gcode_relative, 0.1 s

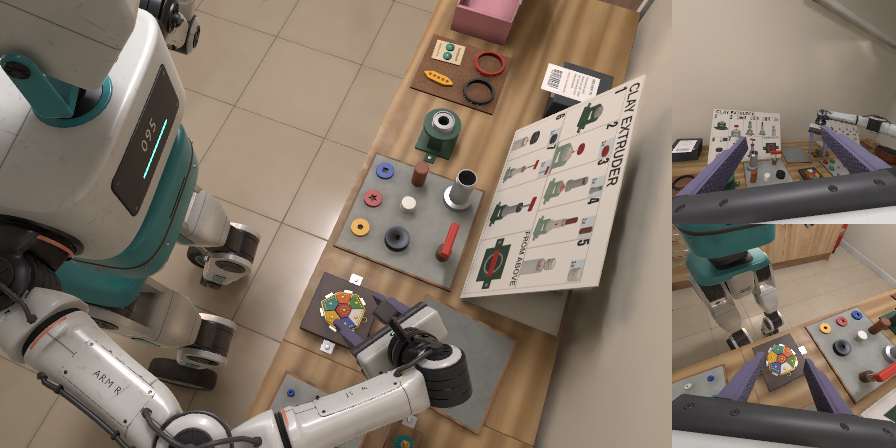R 481 -124 134, -44 43 -79, 70 71 0, 70. L 266 321 391, 81 -58 -7, -53 -78 33, 128. Base. Camera 481 -360 1011, -7 40 -91, 98 19 1

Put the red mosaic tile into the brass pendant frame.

M2
